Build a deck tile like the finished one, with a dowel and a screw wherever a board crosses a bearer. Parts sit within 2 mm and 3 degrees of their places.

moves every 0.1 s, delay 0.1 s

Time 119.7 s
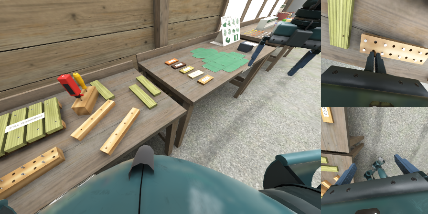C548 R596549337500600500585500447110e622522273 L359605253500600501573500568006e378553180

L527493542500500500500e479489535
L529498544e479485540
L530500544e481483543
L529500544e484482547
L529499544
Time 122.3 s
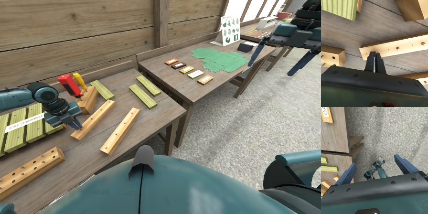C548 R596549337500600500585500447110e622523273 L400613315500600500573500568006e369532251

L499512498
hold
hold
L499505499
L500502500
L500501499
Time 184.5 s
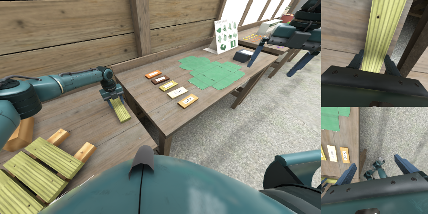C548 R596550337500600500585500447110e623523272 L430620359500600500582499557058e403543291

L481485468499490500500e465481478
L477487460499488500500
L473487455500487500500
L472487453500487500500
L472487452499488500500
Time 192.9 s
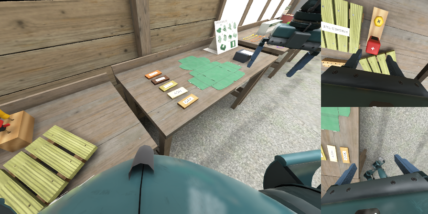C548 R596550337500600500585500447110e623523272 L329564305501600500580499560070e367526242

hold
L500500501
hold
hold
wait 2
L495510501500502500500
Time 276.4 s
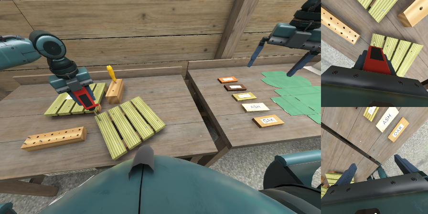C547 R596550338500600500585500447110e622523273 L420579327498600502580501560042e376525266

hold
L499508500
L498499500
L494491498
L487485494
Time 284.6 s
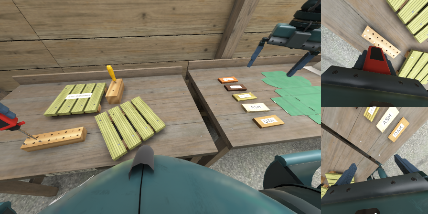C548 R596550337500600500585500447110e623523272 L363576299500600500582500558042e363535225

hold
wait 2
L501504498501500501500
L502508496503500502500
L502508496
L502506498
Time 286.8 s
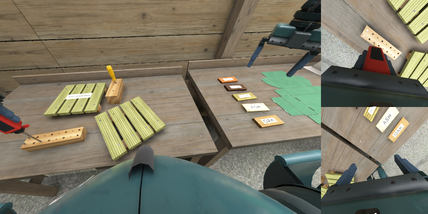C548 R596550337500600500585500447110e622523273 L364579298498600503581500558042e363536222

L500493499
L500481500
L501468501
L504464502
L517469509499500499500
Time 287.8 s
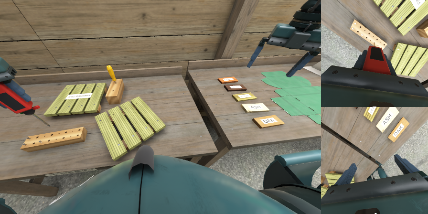C548 R596550337500600500585500447110e623523272 L383563309500600500581500558042e365528237

L548499527
L547499527
L547499527
L547499527
L547499527e525489537
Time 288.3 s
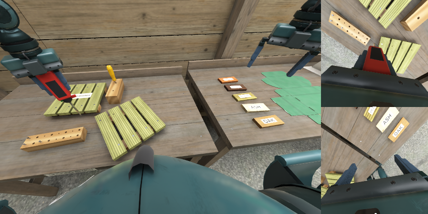C548 R596550337500600500585500447110e623523272 L409562323500600500581500558042e373523257

L546500526e527489535
L540500522
L532501518
L523504514
L516506510
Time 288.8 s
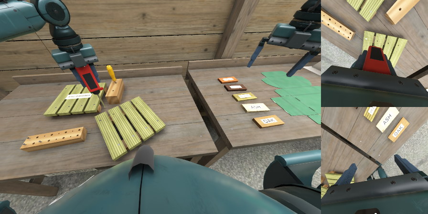C548 R596550337500600500585500447110e623523272 L430563336500600500581500558042e386519275

L508504505
hold
L500499499
hold
hold
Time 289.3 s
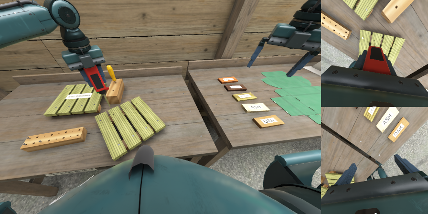C548 R596550337500600500585500447110e623523272 L434565338500600500581500558042e389519278

hold
L490500495
L480501489
L469503482
L461503478e474504470
L456504476e473505465
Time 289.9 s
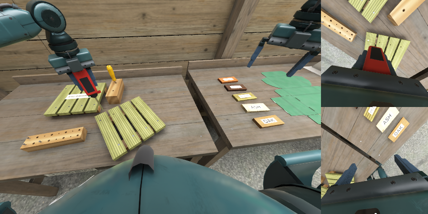C548 R596550337500600500585500447110e623523272 L423566332500600500582500558042e383521272

L456504476e476508466
L456504476e479508466
L456504476
L456504476
L456504476
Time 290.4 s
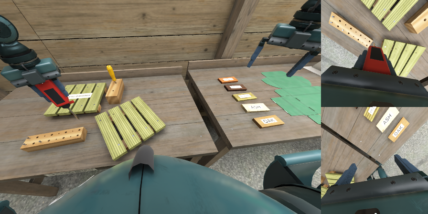C548 R596550337500600500585500447110e623523272 L399569319500600500582500558042e370525253

L456504475
L456504475
L457504476
L459504477
L465504481
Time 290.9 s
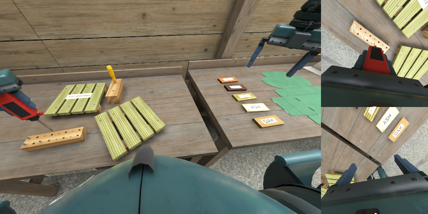C548 R596550337500600500585500447110e623523272 L376572306500600500582500558042e364531235

L472505485
L480506489
L486507492
L493505496
hold
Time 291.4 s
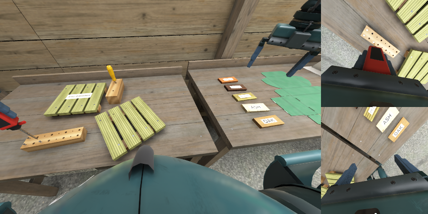C548 R596550337500600500585500447110e623523272 L363576299500600500581500558042e363535225

hold
hold
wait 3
L501503498501500501500
L502507496502500502500
L501508496502500501500
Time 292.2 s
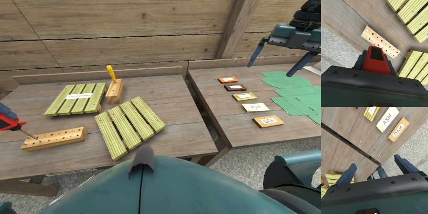C548 R596550337500600500585500447110e623523272 L364577298499600501582500558042e363535223

L500506498
L500506499
L500506499
L500506499
hold
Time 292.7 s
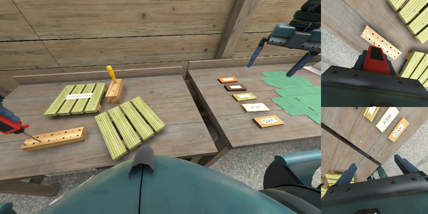C548 R596550337500600500585500447110e622523273 L364580298498600503581500558042e363536222

hold
hold
hold
hold
L499502500
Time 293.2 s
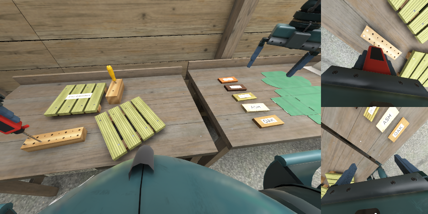C548 R596550337500600500585500447110e622523273 L364580298498600503581500558042e363536222

L499499500
L500496500
L500493500
L501489500
L500487500
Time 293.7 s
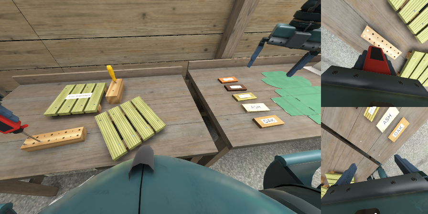C548 R596550337500600500585500447110e623523272 L364578298498600503581500558042e363536222

L500484500
L501482500
L501482500
L500484500
L500490500
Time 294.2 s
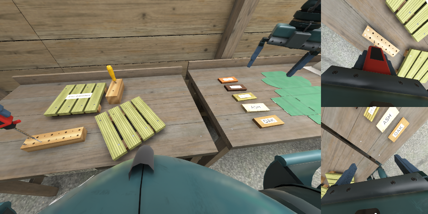C548 R596550337500600500585500447110e623523272 L364570297498600503581500558042e363535224

hold
L500498500
hold
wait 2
L508494504
L518489509499500499500
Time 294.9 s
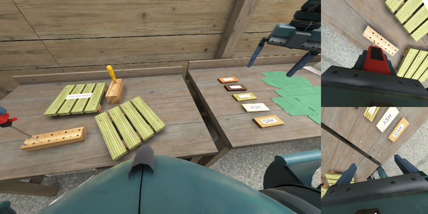C548 R596550337500600500585500447110e623523272 L364568297498600503581500558042e363534224

L530487516498500499500e503487522
L538489521498500499500
L542491524
L544495525
L544497525
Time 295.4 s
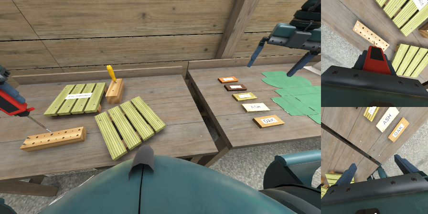C548 R596550337500600500585500447110e623523272 L380563306500600500581500558042e365528236

L544499525
L544499526
L544499525
L544499525e518488533
L544499525
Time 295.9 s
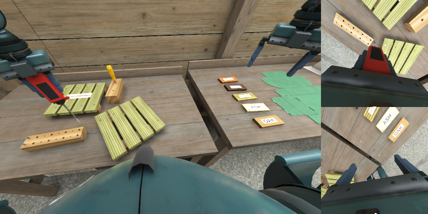C548 R596550337500600500585500447110e623523272 L404562320500600500581500558042e372523255

L544498525
L542500524
L536500521
L530501517
L522504512
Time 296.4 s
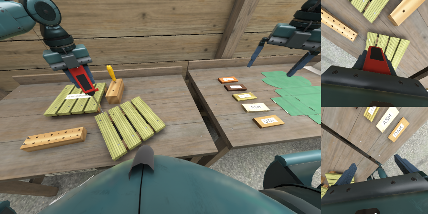C548 R596550337500600500585500447110e623523272 L428563334500600500581500558042e386519275

L514506508
L507504504
hold
L500499500
hold
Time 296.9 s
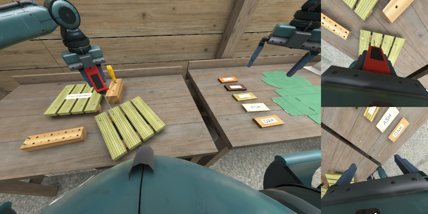C548 R596550337500600500585500447110e623523272 L434565338500600500582500558042e389520278

hold
L501504498501500501500e498497497
L502510496502500502500
L501512497502500501500
L500513499
L500514500500500500500
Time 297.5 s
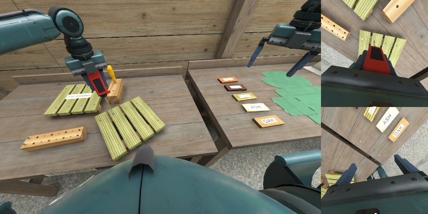C548 R596550337500600500585500447110e623523272 L434570337499600503581500558042e388520277

L500514500
L500512500
L500510500
L500509500
hold
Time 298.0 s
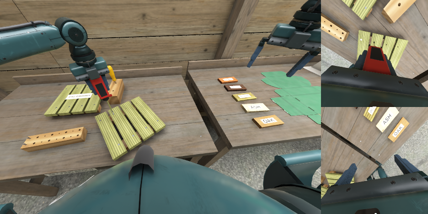C547 R596550337500600500585500447110e622523273 L434574337498600503581500558042e387523278

hold
hold
L500509500
L500510500
L499513500
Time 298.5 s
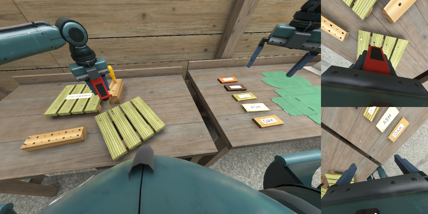C548 R596550337500600500585500447110e622523273 L434574337498600503581500558042e387523278

L499515500
L499516501
L499516501
L499516501
L499517501
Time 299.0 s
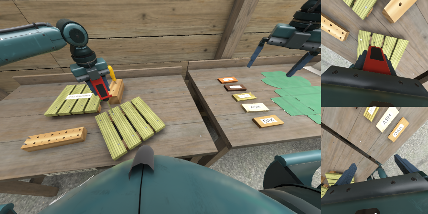C547 R596550337500600500585500447110e622523273 L434575337498600502581500558042e387524279

hold
L499517501
hold
L499517501
hold
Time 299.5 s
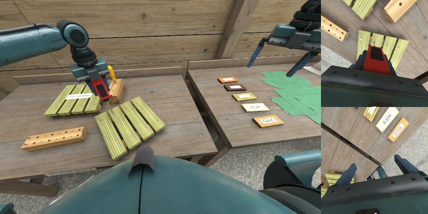C547 R596550337500600500585500447110e622523273 L434575337498600502581500559042e387524279

L499517501
L499517501
L499517501
L499517501
L499517501
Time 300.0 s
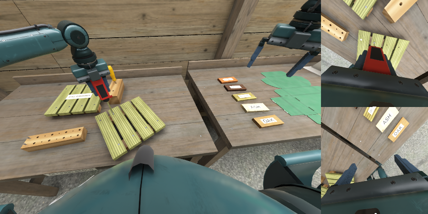C547 R596550337500600500585500447110e622523273 L434576337498600502581500559042e387524279

L499518501
hold
hold
hold
L499518501
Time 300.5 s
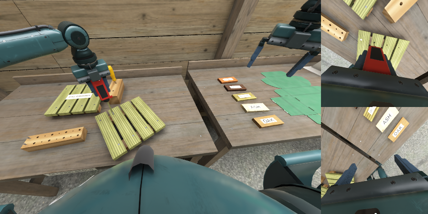C547 R596550337500600500585500447110e622523273 L434576337498600502581500559042e387524279

hold
hold
hold
L499518501
hold
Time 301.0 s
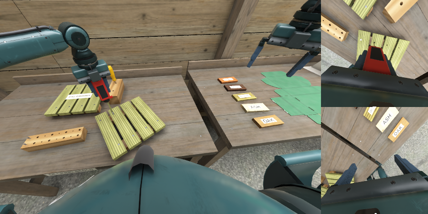C547 R596550337500600500585500447110e622523273 L434577337498600502581500559042e387525279

hold
L499518501
hold
hold
hold
